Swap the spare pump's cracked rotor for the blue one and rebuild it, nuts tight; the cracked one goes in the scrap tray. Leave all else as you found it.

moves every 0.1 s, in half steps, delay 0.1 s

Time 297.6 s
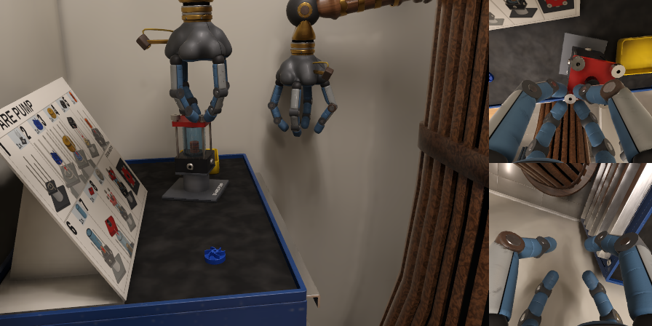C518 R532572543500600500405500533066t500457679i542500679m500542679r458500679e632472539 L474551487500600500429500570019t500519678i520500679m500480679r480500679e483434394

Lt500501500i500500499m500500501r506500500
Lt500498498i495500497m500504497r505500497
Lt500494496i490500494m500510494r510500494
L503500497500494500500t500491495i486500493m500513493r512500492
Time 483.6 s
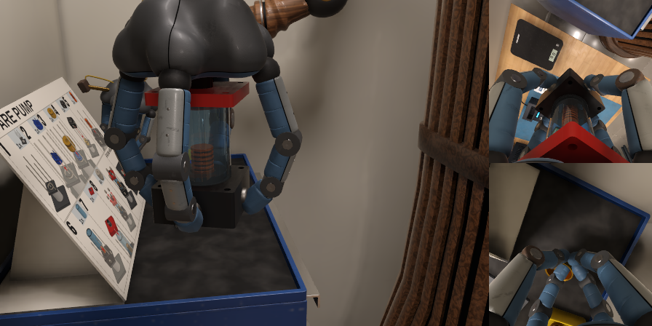C518 R420580518469594491512514598010t500485679i507500677m501515678r486500679e544493522 L489541349500600500518500598065t500541679i542501678m500457678r457501678e589459322

R484494506499466541500
R488496505499474541500
R491498504501478544500
R495500503499482543500
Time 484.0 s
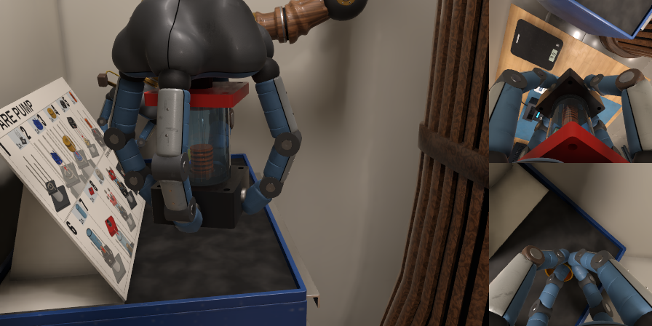C518 R416579519447583483489513598010t500485679i507500677m501515678r486500679e553494524 L488541349500600500518500598065t500541679i542501678m500457678r457501678e589459322

R496502501497486543500
R498504501498490539500
R497504503498494537500
R497504503497496532500
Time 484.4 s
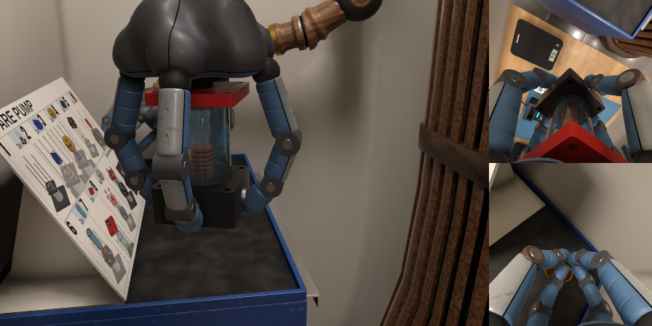C518 R414578518427564476475508597010t500485679i507500677m501515678r486500679e561495526 L489541349500600500518500598065t500541679i542501678m500457678r457501678e589459322

R499504504499496527500
R499504502498496522500
R499506502499496520500
R500510500499496518500
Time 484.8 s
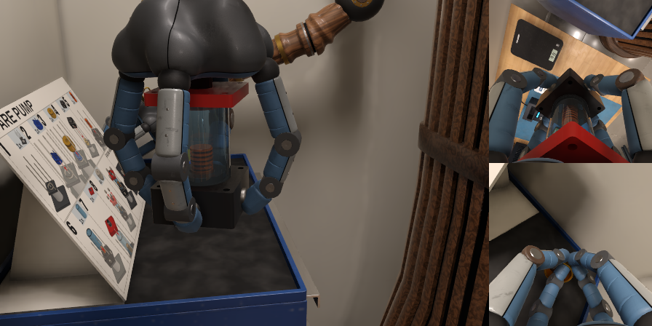C518 R412579518417549473471504596010t500485679i507500677m501515678r486500679e562495527 L488541349500600500518500598065t500541679i542501678m500457678r457501678e589459322

R500510500499496518500
R499510502500498515500
R499514504
R501512502
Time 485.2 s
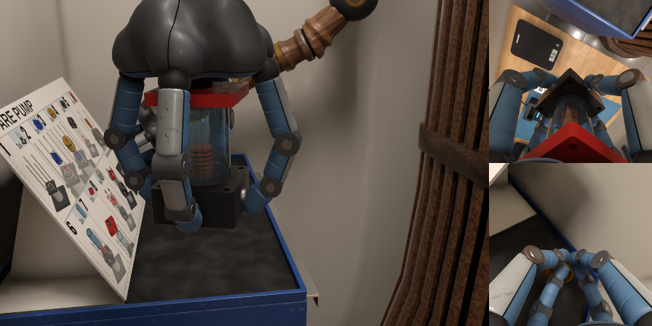C518 R412581518413539472469500595010t500485679i507500677m501515678r486500679e559494526 L488541349500600500518500598065t500541679i542501678m500457678r457501678e589459322

hold
hold
hold
hold
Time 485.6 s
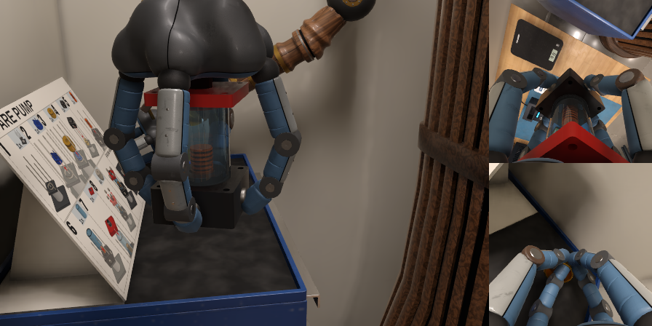C518 R412583518413539472469500595010t500485679i507500677m501515678r486500679e557494526 L488541349500600500518500598065t500541679i542501678m500457678r457501678e589459322

R503502503
R505506503m498493496r508500496
R509504505
R511500505 Lt499474488i466501483m499534484r535502483
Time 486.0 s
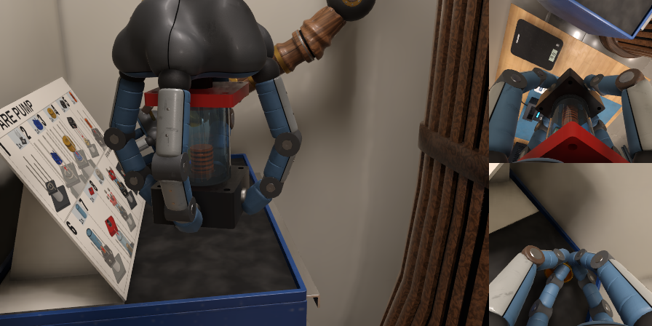C518 R412584518413539472469500595010t500485679i507500677m500515678r486500679e557494526 L488541349500600500518500598065t500541679i542501678m500457678r457501678e589459322

R513500506
R513500506499500502500
hold
R505498503
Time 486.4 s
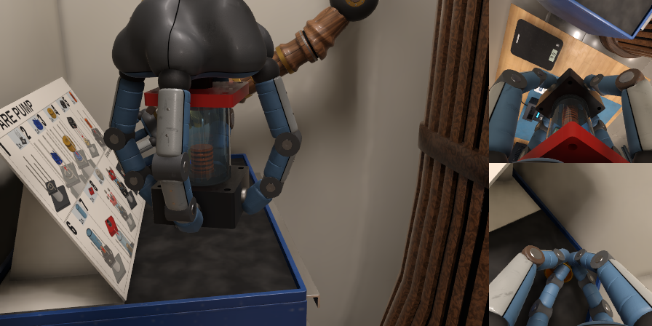C518 R414584519412539472469500595010t500485679i507500677m500515678r486500679e559494526 L489541349500600500518500598065t500541679i542500678m499457678r457501678e589459322

hold
hold
R503500503499500502500
R507502504499500504500t500503499i497500499m498494497r507500497
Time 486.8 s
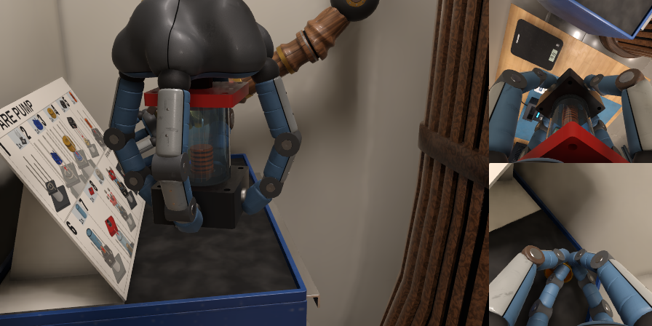C518 R414584519412539472469500595010t500485679i507500677m500515678r486500679e559494526 L488541349500600500518500598065t500541679i542500678m499457678r457501678e589459322

R511502505499500504500i498500499m498495497r506500497
R513502506t500502499
R511502505499500502500i498500499m498496498
R509502506i499500499r505500497
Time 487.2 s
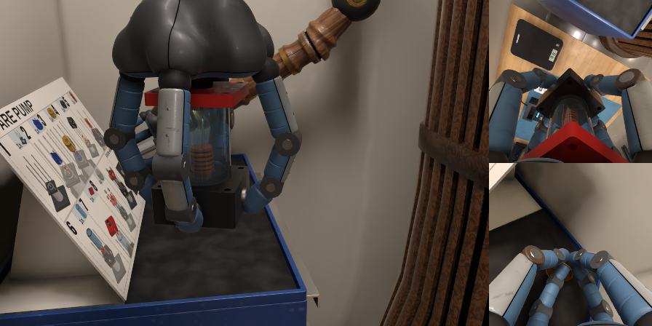C518 R416584519411536471469500595011t500484679i507500677m501515678r486500679e560494527 L489541349500600500518500598065t500541679i542500678m499457678r457501678e589459322

R507502504
hold
hold
Rm497496498
Rt500502499m498497498r504500498
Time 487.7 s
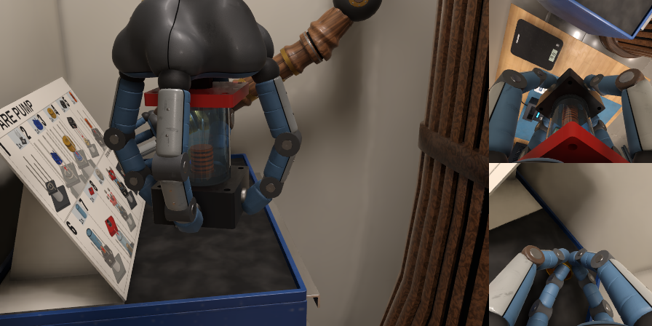C518 R417584519411536471469499595011t500484679i508499677m501515678r485500679e561495527 L488541349500600500518500598065t500541679i542500678m499457678r457501678e588459322

Rt500501500i499500500m499499500r501500500
R501500502499500498500t500499500i501500500m500501500r499500500
Rt500498500i502500500m500501500r499500500
R499500502501500496500t500498500i502500500m500502500r498500500
Rt500497500i503500500m500503500r497500500
R501498502501500496500t500494500i508500501m499506500r494500500
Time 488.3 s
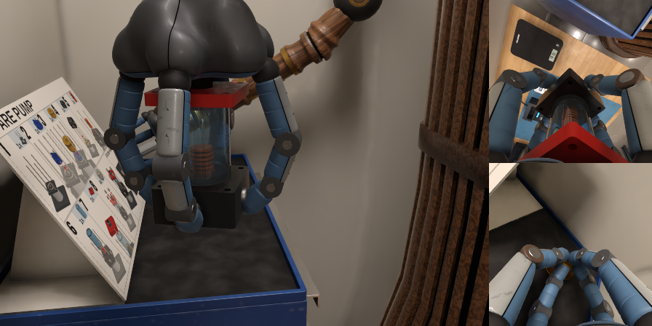C518 R417584519412538471469500595014t500483679i509499677m502516678r484500679e561495527 L489541349500600500518500598065t500541679i542500678m499457678r457501678e588459322

R501498502t500494500i510500501m499506500
R501498502501500496500t500495499i510500501m499504500
R511498505502500492500t500500499m499501501r498500500
R519498507505500489500t500502500
